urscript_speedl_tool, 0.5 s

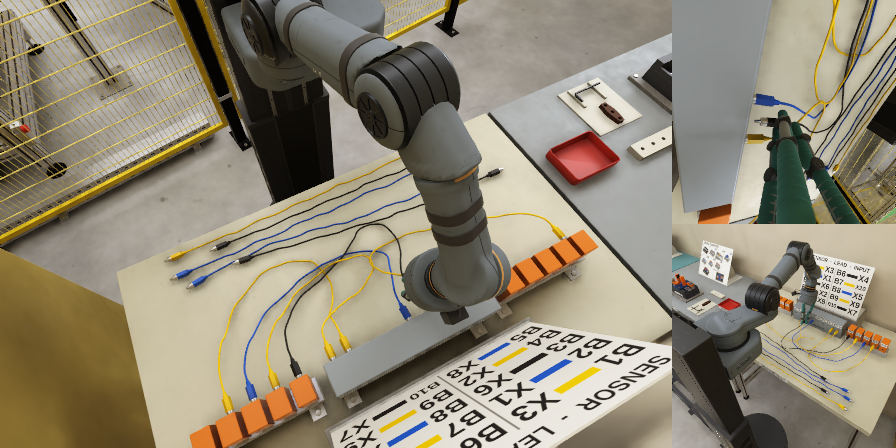R 127 750 230, -11 97 23, -99 -13 7, 19. Base. Camera 1683, -3 89 45, 100 4 0

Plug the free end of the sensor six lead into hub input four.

speedl(in_tool([0.040, -0.023, -0.013, -0.01, 0.00, 0.01]), a=5)
rq_move(235)
set_base([0.000, 0.000, 0.000])
